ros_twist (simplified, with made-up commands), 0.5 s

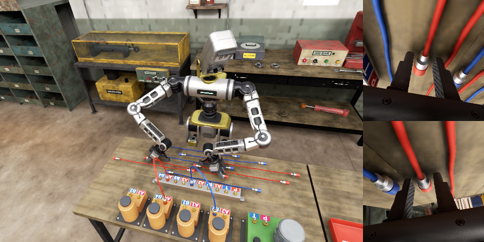R 349 -334 820, -1 -65 -76, 100 -2 0, 29. L 360 155 820, 1 43 -90, -100 3 1, 29. Base. Camera 1146 200 1838, -74 -27 -62, -29 95 -6

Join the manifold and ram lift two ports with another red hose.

right_twist: {linear: {x: 0.001, y: -0.001, z: -0.004}, angular: {x: 0.00, y: 0.00, z: 0.00}}
right_gripper: {position: 0.000}
left_twist: {linear: {x: 0.000, y: 0.001, z: -0.005}, angular: {x: 0.00, y: 0.00, z: 0.00}}
left_gripper: {position: 0.000}
cmd_vel: {linear: {x: 0.000, y: 0.000}, angular: {z: 0.000}}
